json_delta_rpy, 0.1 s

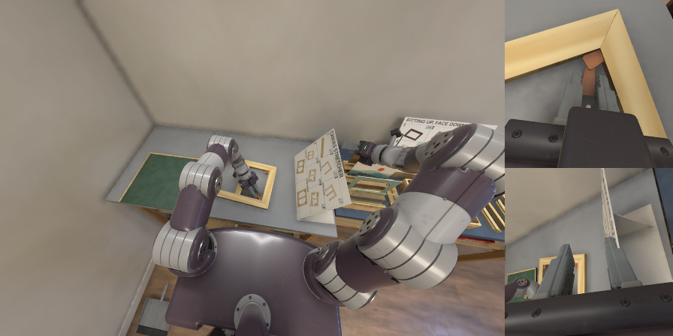R 525 -317 347, 69 39 -62, 4 -87 -50, 40. L 418 50 19, -36 -50 -79, -81 58 0, 19. Base. Camera 14 10 879, 55 9 -83, 15 -99 0

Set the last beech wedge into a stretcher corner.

{"left": {"position": {"x": -0.8, "y": -1.9, "z": -0.8}, "rotation": {"roll": 0.1, "pitch": 0.0, "yaw": -0.5}, "grip": 0.00}}
